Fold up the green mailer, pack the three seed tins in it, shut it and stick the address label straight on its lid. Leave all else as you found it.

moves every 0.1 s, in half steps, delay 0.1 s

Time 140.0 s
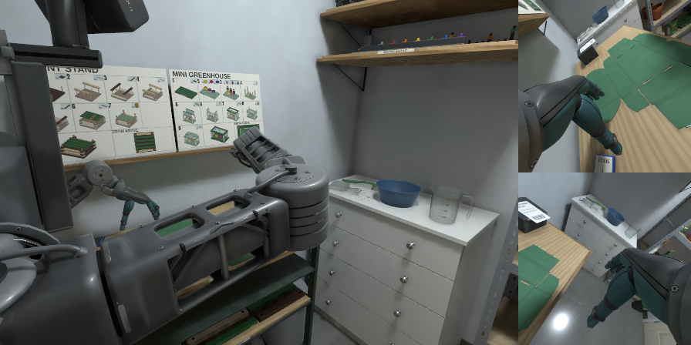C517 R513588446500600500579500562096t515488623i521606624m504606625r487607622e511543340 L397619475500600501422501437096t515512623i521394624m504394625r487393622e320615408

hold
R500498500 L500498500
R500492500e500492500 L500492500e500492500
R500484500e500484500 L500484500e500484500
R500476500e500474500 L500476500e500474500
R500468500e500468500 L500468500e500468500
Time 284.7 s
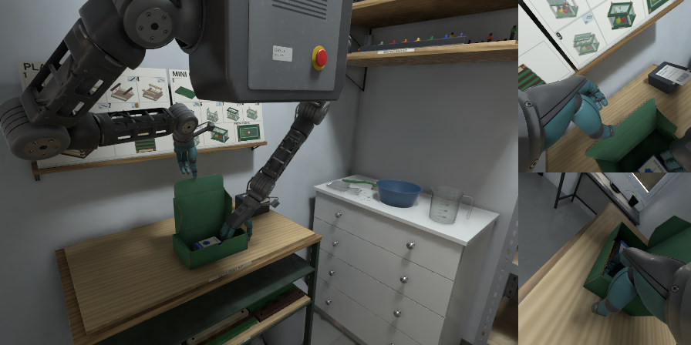C517 R484638477498599510419504442063t515508624i521586625m504586625r488586622e550523526 L442575488511599505541500409043t515483624i521424625m504425625r487424622e388527392

Ri501512500 L510536503493498512500t501499501e517512530
L520544480496498505500t504499501e516516502
L532540454t506502502e513518480
L535516446
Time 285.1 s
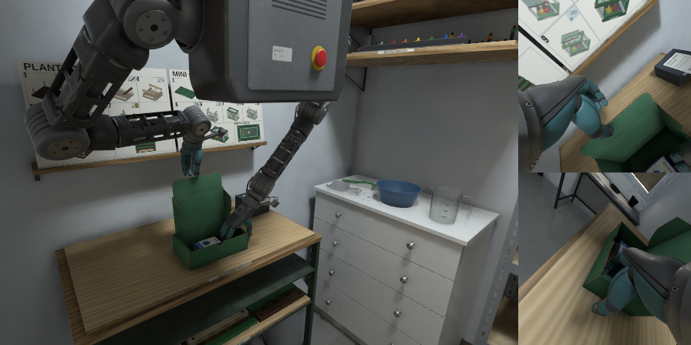C517 R483638477498599510419504442063t515508624i521586625m504586625r488586622e550523526 L444579490500600499544499410042t514482624i521424625m504425625r487424622e392529399

L534508448502500501500t501500500
R501518498i501512500 L529510454t499500500
L519510467502500501500t499500500
L513512475
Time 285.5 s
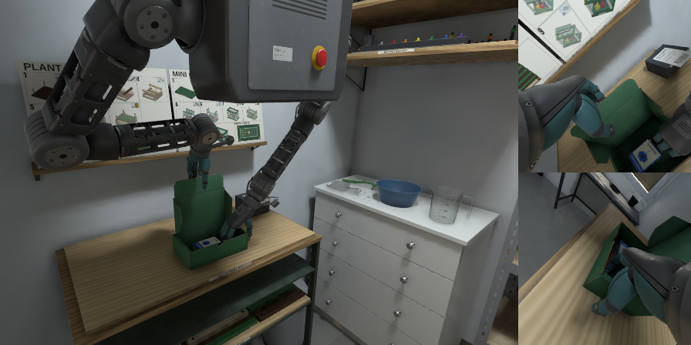C517 R483638477498599510419504442063t515508624i521586625m504586625r488586622e550523526 L451582480500600501544501410042t516482625i521424625m504425625r487424622e394533394

L514514478502500501500
L513520480502500501500
L511524481502500501500
L506528485502500501500i500501501e503504492
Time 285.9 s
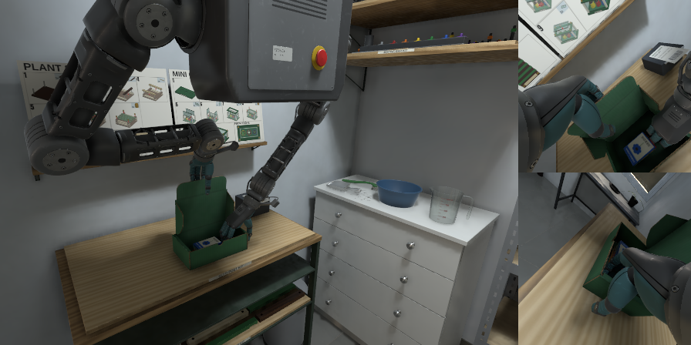C517 R483638477498599510419504442063t515508624i521585626m504586625r488586622e550522526 L454585475499600502544503410042t515482625i521424625m504425625r487424622e396534391

L504530488504500501500e502502494
L499532494i500502500
L497532500502502501500i500503500
Ri500512498 L497522500
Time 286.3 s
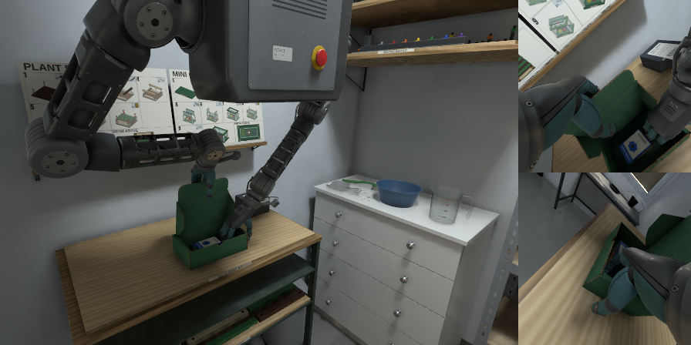C517 R483638477498599510419504442063t515508624i521585626m504586625r488586622e550522526 L455591474498600505544505410043t515482625i521423626m504425625r487424622e397535390

hold
L498502496i500503499
hold
hold
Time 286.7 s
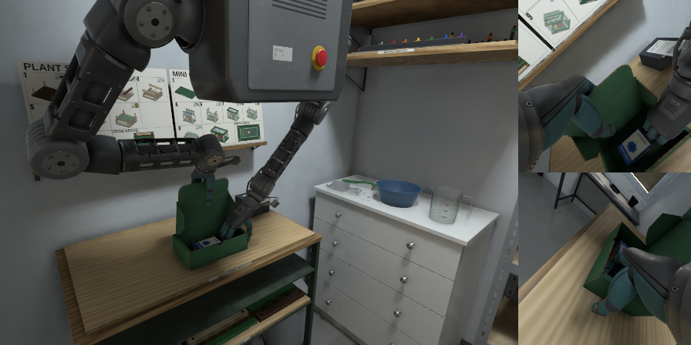C517 R483638477498599510419504442063t515508624i521586625m504586625r488586622e550523526 L455594474498600505543506410042t515482625i521424626m504425625r487424622e397536390

Ri501511500 L496480502
L492450507497500498500i501503500
L488424513494498498500
L484412515492500497500e480478527
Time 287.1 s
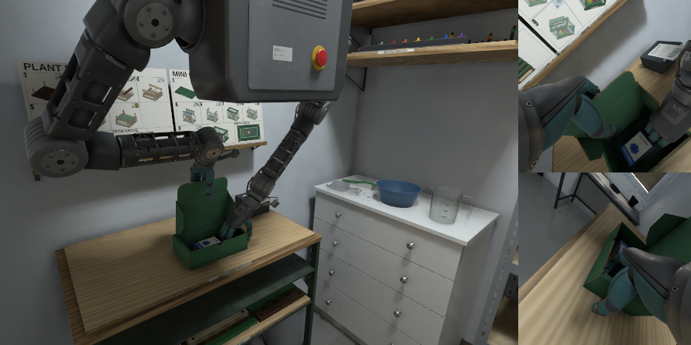C517 R483638477498599510419504442063t515508624i521586625m504586625r488586622e550523526 L454587475499600504543504410042t515482625i521426625m504425625r487424622e396535390

Ri501511500 L476426529494500498500i500501500e479476532
L460452547i499499500e483478532
L457482558i499498500e489482529
Ri501510501 L456502557498500499500
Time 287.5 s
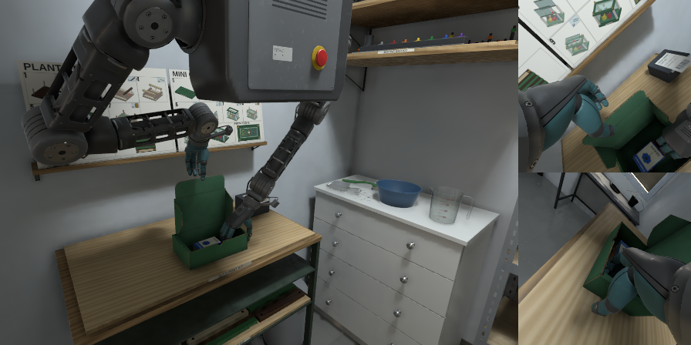C517 R483638477498599510419504442063t515508624i521586625m504586625r488586622e550523526 L448574483500600501544501410041t515482625i521426625m504425625r487424622e392530396

L471522536
L492540507
Ri500511500 L519542474502500501500
Ri500511499 L535528449
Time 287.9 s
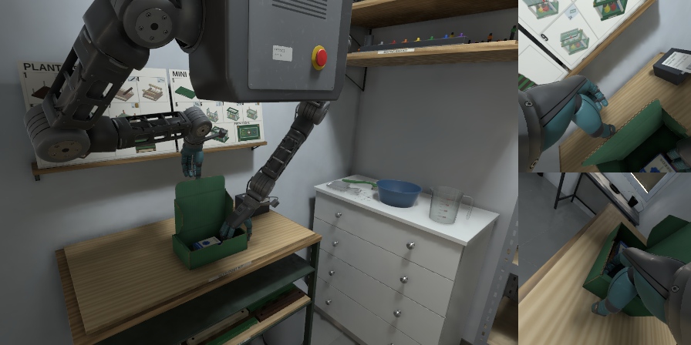C517 R483638477497599510419504442062t515508624i521585626m504586625r488586622e550522526 L444579489500600500544500410042t515482625i521425625m504425625r487424622e392529399

L535516446502500501500
L524512461502500501500e504508485
L516512475502500501500
L512514477502500501500
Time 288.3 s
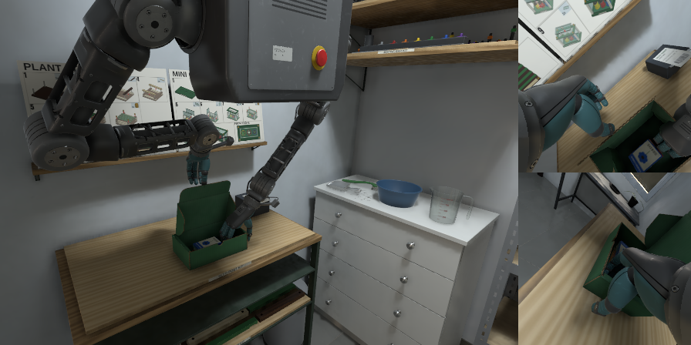C517 R483638477497599510419504441063t515508624i520585626m504586625r488586622e550523526 L451583480500600502544502410039t515479624i521425625m504425625r487424622e394533394

L514518478502500501500t501504500
Ri502511499 L514524478502500501500t501507500
L511530481502500501500t501509501
L508536483502502501500t501512501
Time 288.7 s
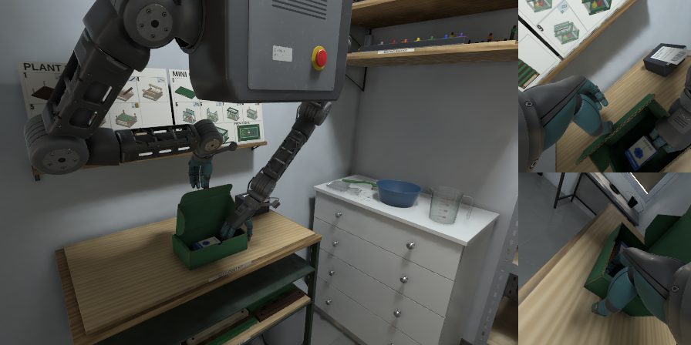C517 R484638477496599511419503442063t515508624i520586625m504586625r488586622e551523526 L453586477499600503544503410034t514474623i521425625m504425625r487424622e395534392

Ri503510500 L503538490502502501500t501514502
Ri504510500 L500542493502500501500t502516502
Ri504509500 L500536493t502518503
Lt502518502
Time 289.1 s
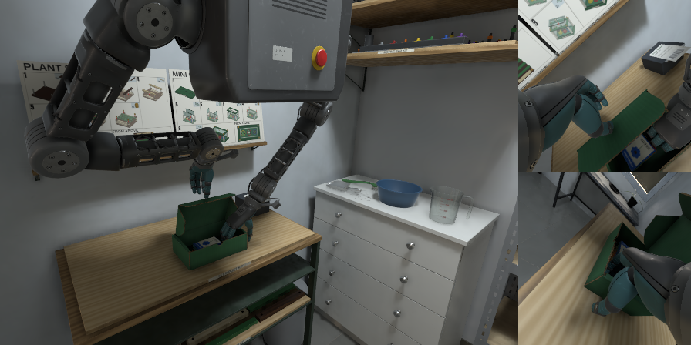C517 R484638477496599512419503442063t515508624i520586625m504586625r488586622e552524525 L454590477498600505544505410035t515475622i521425625m504425625r487424622e397535390

Ri504509501 L500516493500500503500t501518502
Ri504508501 Lt501512501
Lt500505501
Lt500501500
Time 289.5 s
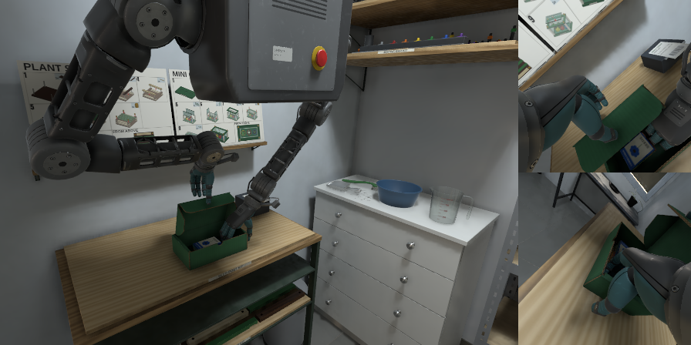C517 R483638477496599511419504442063t515508624i522586626m504586625r488586622e552523526 L454592476498600505544506410052t516492625i521425625m504425625r487424622e397536390

L498506496t500497500
Ri502508500 Lt500495500
Lt500494500
Lt500493500
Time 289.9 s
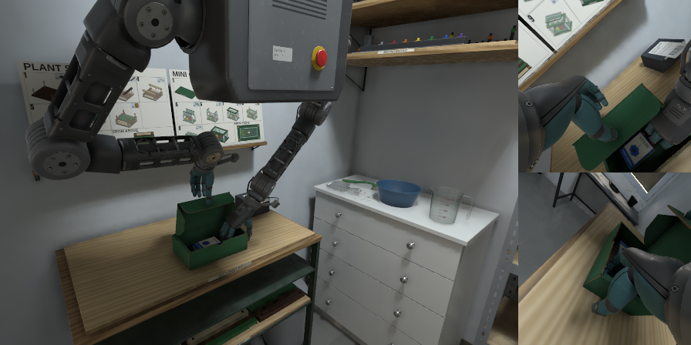C517 R483638477496599511419504442063t515508624i522586626m504586625r488586622e551523526 L454592476498600505544506410050t516490625i521425625m504425625r487424622e397536390

Lt500492500
Lt500492499
Ri501508499 Lt500492499
hold
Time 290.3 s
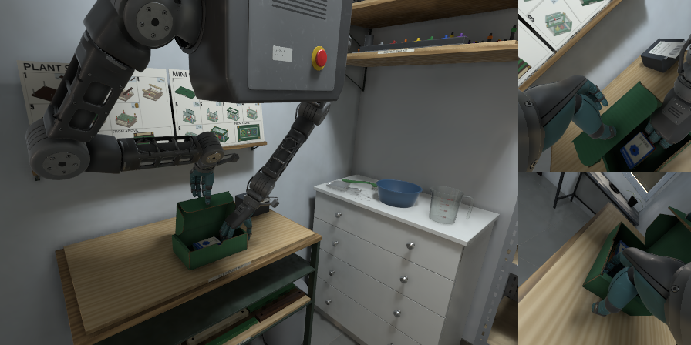C517 R483638477497599511419504442063t515508624i522585626m504586625r488586622e551523526 L454593476498600505544506410044t515484625i521425625m504425625r487424622e397536390

Lt501495500
Lt501495500
Ri500508500
Lt501494500i500503500m500503500r500504500
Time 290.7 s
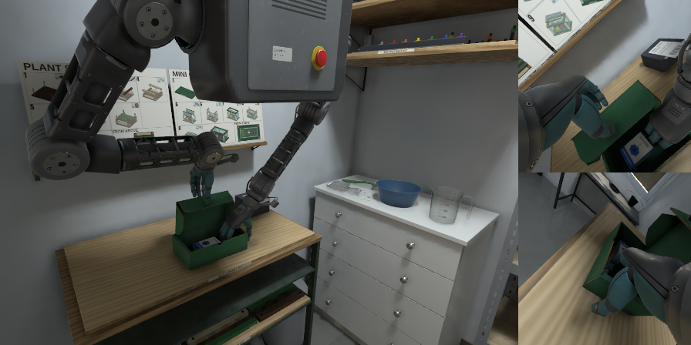C517 R483638477498599510419504442063t515508624i522585625m504586625r488586622e550523526 L454593476497600505544506410041t514481624i521425625m504425625r487424622e397536390

L502512494500498500500i500505500m500505500r500505500
L504522488500496500500t501495500r500505500e505504496
Ri501508501 L504524488500496500500t501498500i500501500m501500500r500504500e504502498
L498520496t502487497i500506499m500502499r500505500
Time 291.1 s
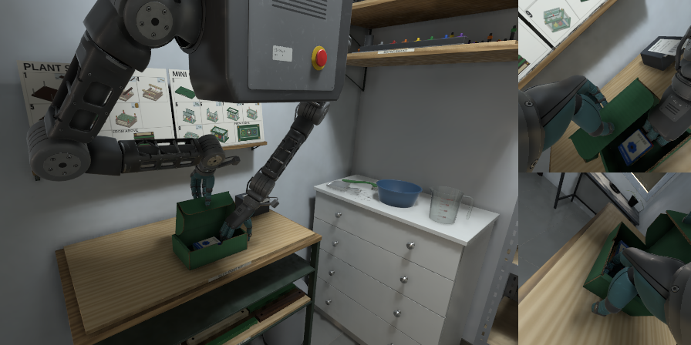C517 R483638477498599510419504442063t515508624i521586625m504586625r488586622e550523526 L455595474498600505545505411033t514477624i521429625m504430625r488429622e398536389

L496516499t503476493i500512497m500505498
L497510500502500501500t502484496i500509498m500504499
L500508500t501493499i500507499r500502500
Lt499500500
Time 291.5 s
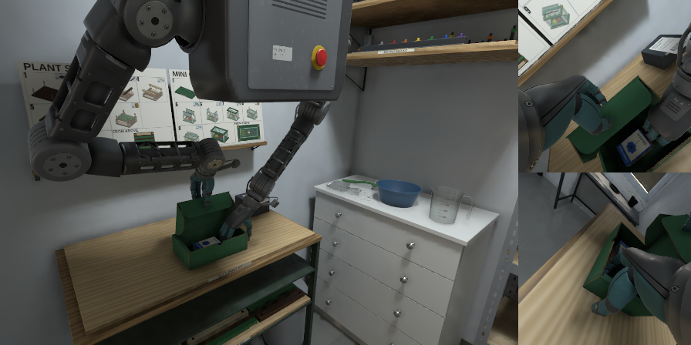C517 R483638477497599510419504442062t515508624i521585626m504586625r488586622e550523526 L454597475497600506546506411021t515467622i521431625m504432624r488433622e398537389

hold
Lt500497499m500501500r500502500
Li500505499
hold
R506506499513500500500 Lt500496500
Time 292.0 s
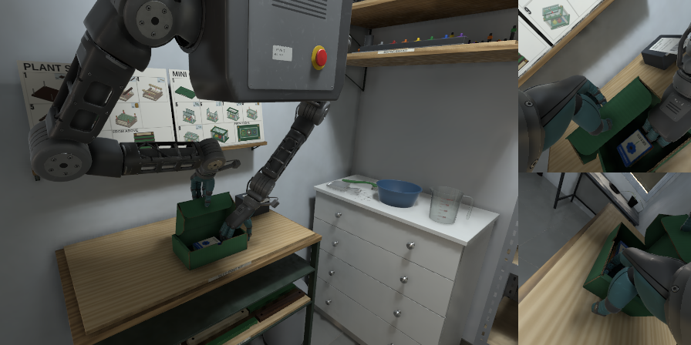C517 R483638477497599510419504442062t515508624i521585626m504586625r488586622e550523526 L454597475497600506546507411022t515469623i521432625m504433624r488436622e399537389

R507490498522498507500 Lt500498500i500504499
R505464494524498511500i500507499 L500506497t500499501i500502500m500499501
R502436494518498509500i499498499 Lt499500500
R509422492i499493500 Lt499501500i500501500
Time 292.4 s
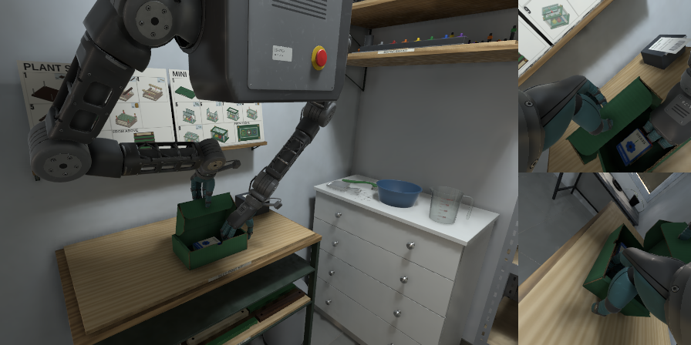C517 R484634477492597521419506441066t515508624i522593626m504586625r488586622e557524525 L455597474497600506546506411022t515470623i521433625m504433624r488436622e399537389

R516418482498500499500t500505500i499497500m500496500r500497500e516454529 Lt499501500i500501500m500499500
R531430481485498496500t500513500i500487500m500488500r500488500e519446531 Lt499501500i500499500
R544446491474494495500i500488500m500488500e529440529 Lt499501500
R554466515469490502500t500511500i500488500m500488500r500488500
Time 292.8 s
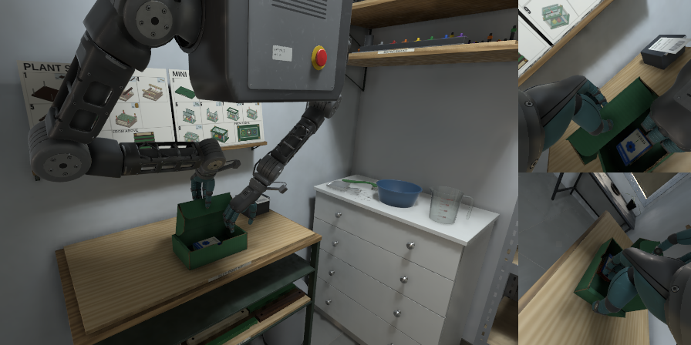C517 R487618474491598520420505440056t515512624i521586625m504581625r488582622e562515530 L455597474497600506546506411024t515472624i521433625m504432625r488436622e399537389

R553480539467488511500t500509500i500488500m500495500 Lt499500500i500501500
R554490555468488516500t500502500i500495500m500495500r500494500 Lt500496500i500503500m500501500
R550492557469488519500t500502500i500495500m500497500
R550494557470494520500m500499500
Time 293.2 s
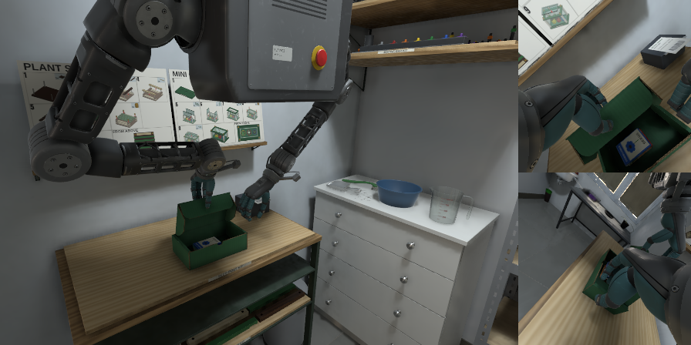C517 R498612479485599497425486435031t515524624i521570625m504570625r488570622e572502533 L455597474497600506546506411025t515472623i521432625m504432625r488436622e399537389

R550496557473502523500t501511498i500493499m500497499 Lt500498499
R543500549481512523500t500501500i500498500m500499500 L502510494502500501500t499500500i500501500m500499500
R529504541486522522500t501510498i500493499m500496499 L507514488505500504500t500501500
R517506530493530520500t499497501i500501500m500500501 L510516483506500505500t500501501
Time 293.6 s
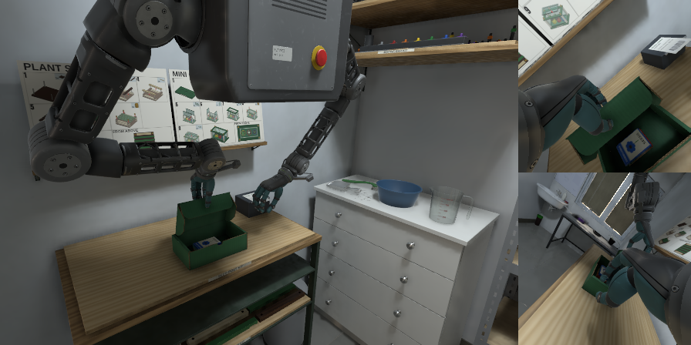C517 R508611491469593479429463441022t516530623i521566625m504567625r488568622e583499529 L455597474497600506546507411023t515471623i521432625m504433625r488436622e399537389

R514508525497534518500m500501500 L510518483509500504500t500502501i500500499
R509508522498534516500t499495501 L513522480511500506500
R509508522498534516500m500501500 L515526476512500507500
R507508520498534516500 L518530476516500509500t499500500i500500501
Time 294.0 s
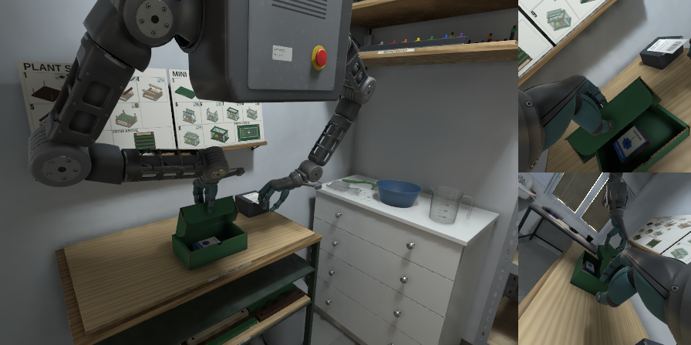C517 R510612497452587485423450460024t515527624i521566625m504567625r488568622e589503523 L457600471494599513545514412026t516473624i521431625m504432625r488436622e401539386

R509510519500534517500 L515532476520500510500t499498499i500501500
R507508520500534517500 L514532478522500511500t499497499i500502500e518512489
R507508520499536514500 L511530481523500512500
R506508522499536514500 L511530486523500512500t500494499i500503500m500501500
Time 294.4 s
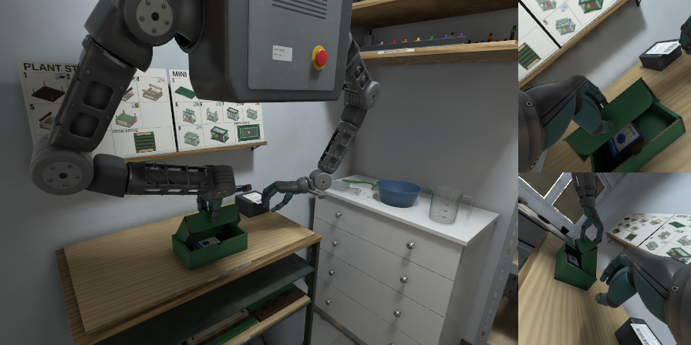C517 R512613501440580497422441480026t515527624i521567625m504568625r488568622e592507518 L461605466488596525544528415028t515474624i521431625m504432625r488436622e405541382

R506508519498534516500 L509532484523500512500t500493499i500504500
R507508520498534516500e495528484 L508530486522500514500r500501500
R506508519500534517500 L506528489519500511500
R506508519501534516500 L504520495512500507500t500495499i500503499
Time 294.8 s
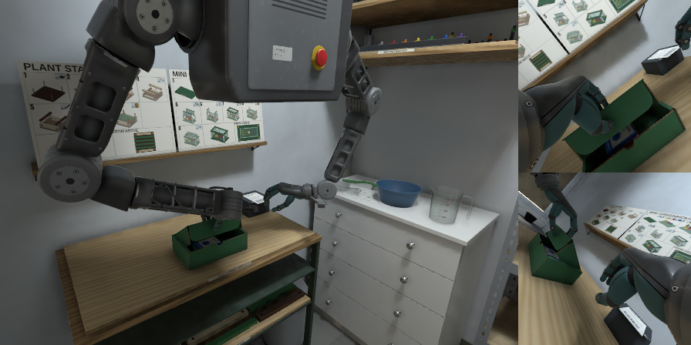C517 R513615507433573513427432500026t515526624i521567625m504568625r488568622e592513514 L463610463479589541541546421027t515474624i521431626m504432625r488436622e410544380

R506508519499534514500 Lt500496499i500502499
R506508522498534516500 L498506503502500501500t500497499i500501499m500499500
R505508521498534516500 Lt500497499i500501500
R506508519498536516500 Lt500495499r500499500
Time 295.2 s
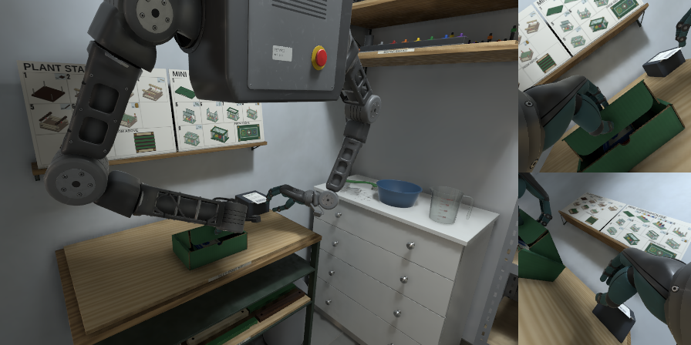C517 R514616512430565530438424518026t515526624i521567625m504568625r488568622e591520509 L464613462476586546539552424028t515475624i521431625m504432625r487436622e412546380

R505508521498536516500 Lt501491499i500503500m500502500r500500499
R506508519499534514500
R505508521499534514500 Lr500501500
R505508521499534514500 Lt500493498i500504499r500500501
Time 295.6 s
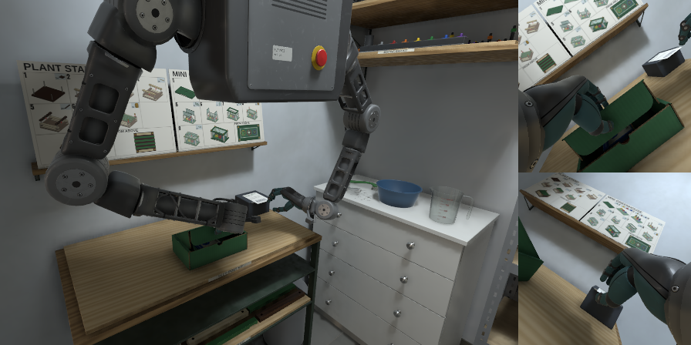C517 R515617516432557547453418533026t515526624i521567625m504568625r488568622e588528503 L464613462477586546539552424028t515474624i521431625m504432625r487436621e412546380

R503508520498534516500 Lt500494498i500503499
R501508523500534517500e473534473 Lt500496499i500502500m500501500
R499510524499534514500e469534475 Lt500496499r500501500
R490516530500526510500
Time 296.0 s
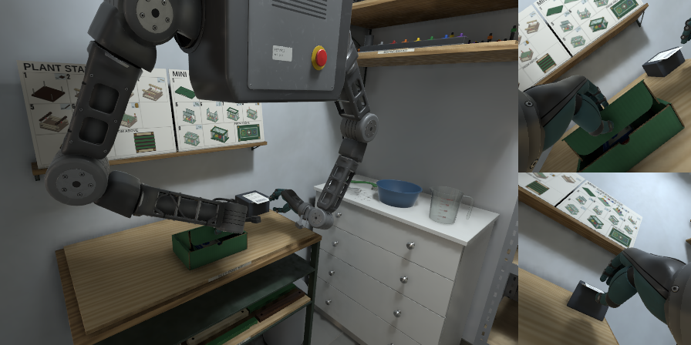C517 R516619521440550562473414543026t515526624i521567625m504568625r488568622e584535496 L464613462476586546539552424028t515474624i521431625m504432625r487435622e412546380

R482524534498514506500 Lm500500499
R481518529500506503500 Lt501496500i500501500
R490508513500502500500 Lt500497500
Lt500495499i500502499
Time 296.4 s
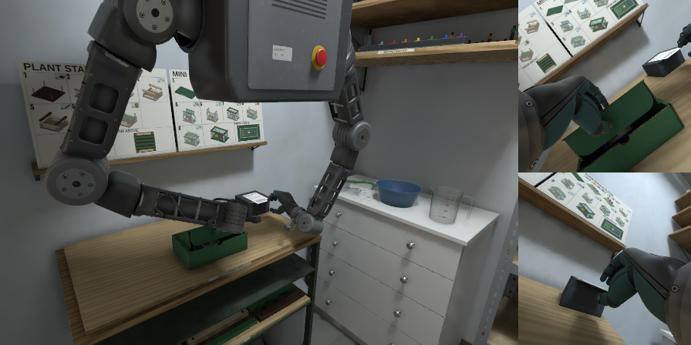C517 R514622528445547569484413546026t515526624i521567625m504568625r488568622e577540493 L464613462477586546539552424029t515475624i521431626m504432625r487436622e412546380

Lm500500501
hold
Lt501492499m500501501
Lt501491498i499503499m500502499
R499500502
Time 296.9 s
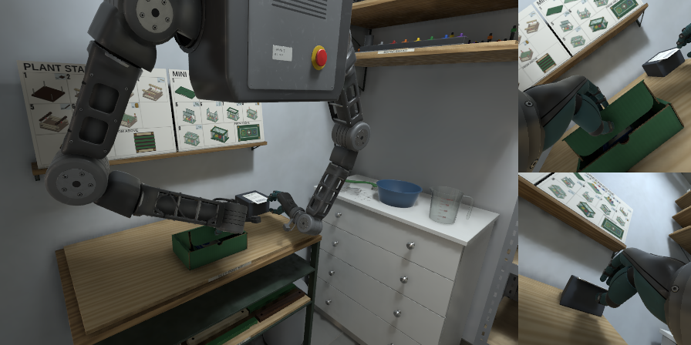C517 R513623528446547569484413546026t515526624i521567625m504568625r488568622e577541493 L464613462477586546539552424029t515475624i521431625m504431625r487436622e412546380

Li500503500
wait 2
Lm500501500
Rt500499500i500502500 Li500504499
Rt500493501i500509502m500494496r500497498
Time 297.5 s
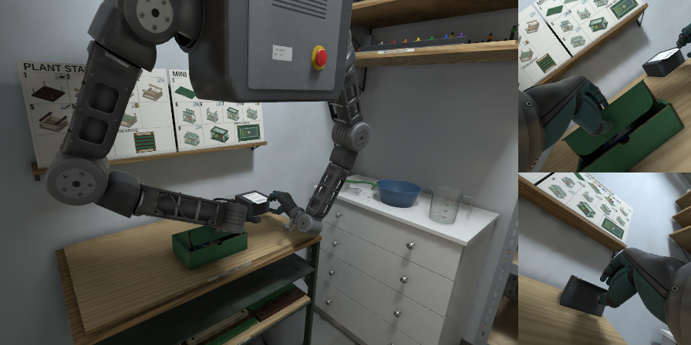C517 R513623528446547569484413546026t515526624i521567625m504568625r488568622e577541493 L464613462476586546539552424028t515474624i521431625m504432625r487436622e412546380

Rt500480502i498523502m501480480r501483488
Rt500469500i495529500m502476463r502475470
Rt500469498i494526498m502484459r502476455
Rt500479497i496518497m501495470r502489458
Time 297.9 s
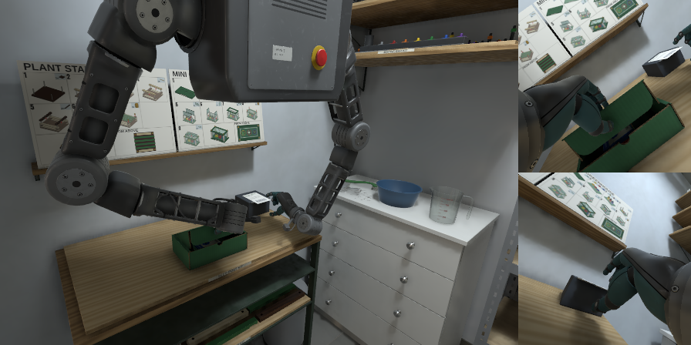C517 R513623528446547569484413546051t515503626i518593627m505545597r489545601e577541493 L464613462476586546539552424028t515474624i521431625m504432625r487436622e412546380

hold
hold
Rm500500498r500501497
Rt500513501i500491501 L496504502502500501500
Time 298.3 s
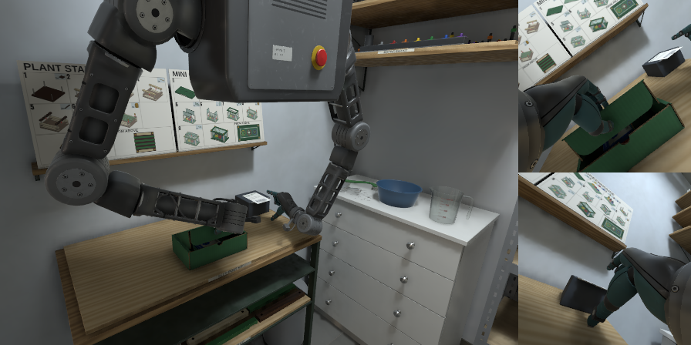C517 R513623528446547569484413546071t515488623i515605624m506543575r490540567e577541493 L464613462476586546539552424028t515474624i521431625m504432625r487436622e412546380

Rt500516501i500488501 L498512499508498503500
Rt500515501i500487501 L501518496511498506500
Rt500512500i500488500 L501520496512498507500i499503500
Rt500513500i500487500 L500518497
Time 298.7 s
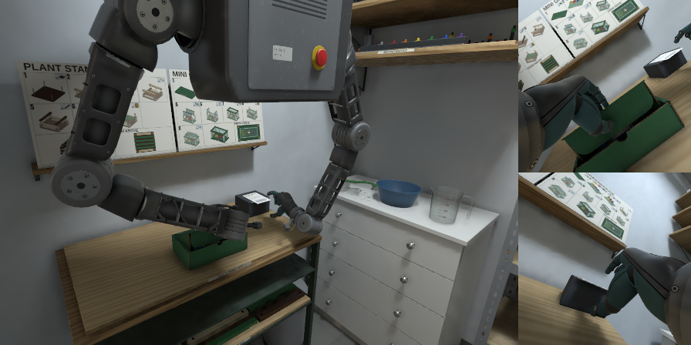C517 R513623528446547569484413546049t515504624i515592625m506543574r490540566e577541493 L464615461474582551538557427028t515474624i521431625m504432625r487436622e414547380

Rt500513500i500488500 L497514500492498497500t500493499
Rt500511500i500488500 L495510504478500489500t500496499i500502499m500501500e483494502
Rt500509500i500488500 L492506504471500486500t500499500i501500500r500501500e476490502
Rt500508500i500489500 L493504502471500486500t500501500i500497500m500498500r500498500e477490501
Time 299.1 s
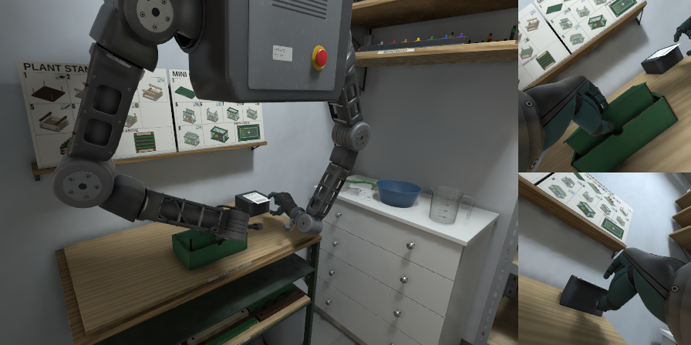C517 R513623528446547569484413546026t515518625i515576625m506543574r490540566e577541493 L465617461477587544540550423029t515475624i521432625m504431625r487436622e415547380

Rt500503500i500495500 L500504500472500484500t500502500i500496500m500497500r500495500
Rt500503500i500497500 L501506498474500485500t500507500i500492500m500493500r500489500
Rt500501500i500497500 L502506497477500488500t500512500i500487500m500486500r500485500
Rt501509498i501490498m500500499r500500499 L504508495478500489500t500511500i500491500m500486500r500486499
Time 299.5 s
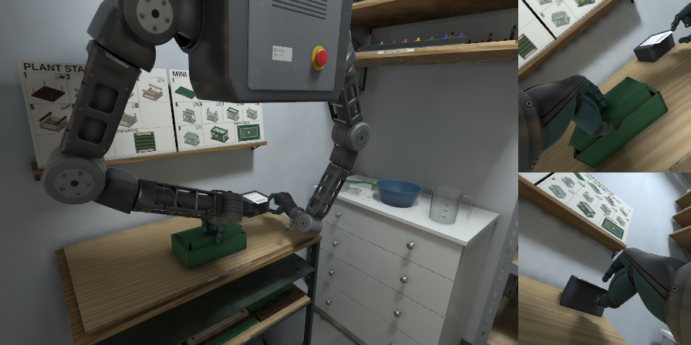C517 R513623528446547569484413546017t515524625i515569626m506543574r490540566e577541493 L465618460486596526544529415039t515480624i521425625m504426625r487428622e411545380

Rt500503499i500497499m500501500r499500500 L503512492480500490500m500488500
Rt500501500i499502500r500500501 L503512492483500492500
Ri499505501m500500501r500500501 L504514491486500492500m500502500r500499500
L507516490488500493500m500505500
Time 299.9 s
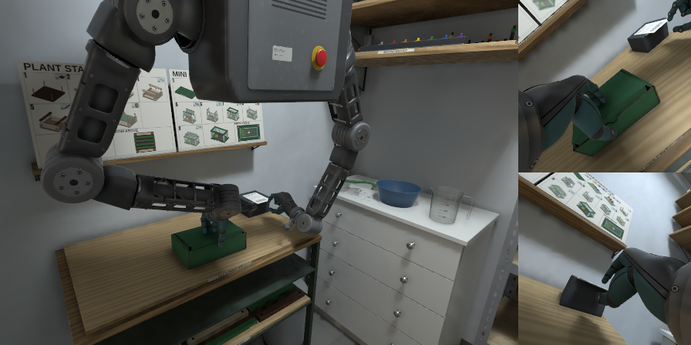C517 R513623528446547569484413546012t515527624i515566625m506544574r490540566e577541493 L466620458493599513546515412060t515489624i521416625m504412625r487417621e410545380

L504516491491498496500m500505500
L505514494i500502500m500505500
L502512497498500499500e500500507
L502510497
